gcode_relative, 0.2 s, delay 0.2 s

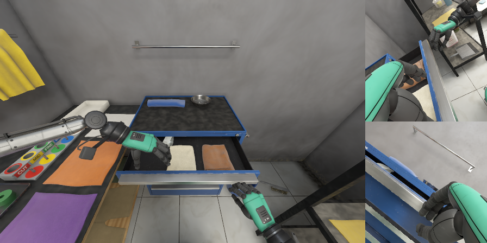R 308 -203 57, 70 26 -67, 63 23 74, 12, tips 15 33 124, 21 60 126, 4 61 125, -12 61 122, -28 63 109. L 348 106 200, -7 -15 -99, -7 99 -14, 95, tips 15 8 124, 21 -102 125, 4 -102 126, -13 -102 121, -28 -100 105. Base. Head 0 36. Camera 100 0 581, 79 0 -61, 0 -100 0

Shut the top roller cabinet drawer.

T1 G91 G1 X6.7 Y0.2 Z-0.4 A0.0 B-0.2 C0.0 S12.6
T2 G91 G1 X0.0 Y0.0 Z0.0 A0.0 B0.0 C0.0 S95.3
